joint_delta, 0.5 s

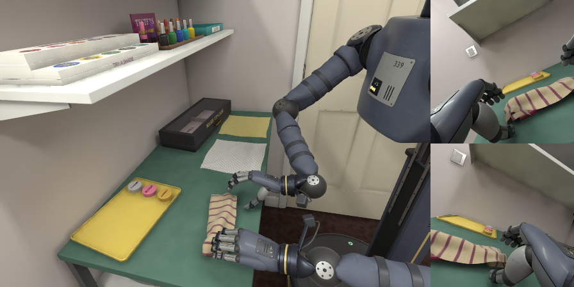R joints 53 -3 -111 83 -21 -107 131, 509 76 508, 72 2 -69, 65 -38 66, 62, tips 15 8 124, 21 85 125, 4 85 125, -12 86 121, -27 86 110. L joints -8 38 -16 100 -10 -1 57, 539 250 501, 62 -34 -71, -73 7 -68, 56, tips 15 -12 124, 21 -82 125, 4 -82 125, -13 -83 121, -28 -85 109. Torso joints 730. Base. Camera 524 623 1021, 8 -86 -50, -100 -6 -6

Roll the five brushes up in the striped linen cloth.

R496544509512434643462501t500500500i500501500m500500500r500500500l499503499 L529495483472501505500499t500500500i500500500m500500500r500500500l500500500
